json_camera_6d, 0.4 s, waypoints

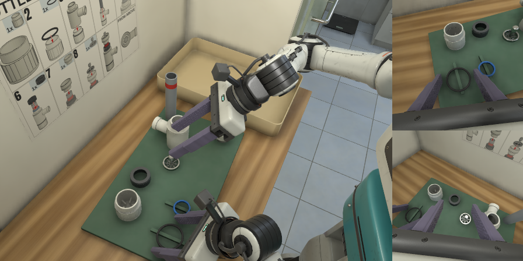R -41 19 704, -73 46 51, 2 -73 68, 70. L -58 232 698, -60 24 77, 51 -62 59, 78. Base. Camera 711, 7 -65 -75
{"right": {"position": [-0.041, 0.019, 0.704], "rotation": [-0.685, -0.507, -0.524, 0.017, -0.730, 0.683], "gripper": 0.070}, "left": {"position": [-0.058, 0.232, 0.698], "rotation": [-0.616, -0.747, -0.249, 0.514, -0.621, 0.592], "gripper": 0.078}, "base": [0.000, 0.000, 0.000]}

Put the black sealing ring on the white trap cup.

{"right": {"position": [-0.041, 0.019, 0.704], "rotation": [-0.685, -0.507, -0.524, 0.017, -0.730, 0.683], "gripper": 0.070}, "left": {"position": [-0.058, 0.231, 0.697], "rotation": [-0.616, -0.747, -0.249, 0.513, -0.621, 0.592], "gripper": 0.037}, "base": [0.000, 0.000, 0.000]}
